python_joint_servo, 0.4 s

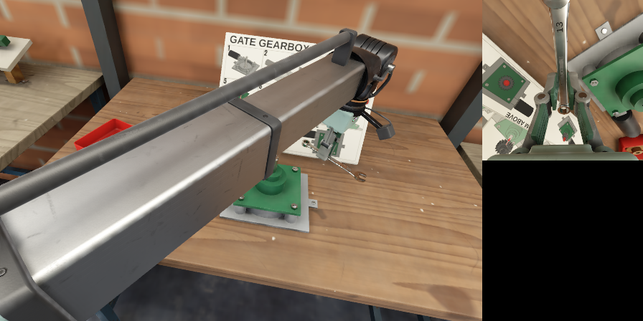R joints 3 91 202 202 4 -92 90, 909 -29 101, -2 7 -100, -100 5 2, 12. Torso joints 682. Base. Camera 384 -172 512, 59 44 -68, 64 -76 6
arm.servo_j([0.051, 1.589, 0.202, 0.202, 0.067, -1.611, 1.572])
arm.gripper.move(0.012)
torso.move(0.682)
base.move(0.000, 0.000, 0.000)

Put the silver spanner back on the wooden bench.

arm.servo_j([0.156, 1.534, 0.233, 0.233, 0.006, -1.534, 1.495])
arm.gripper.move(0.000)
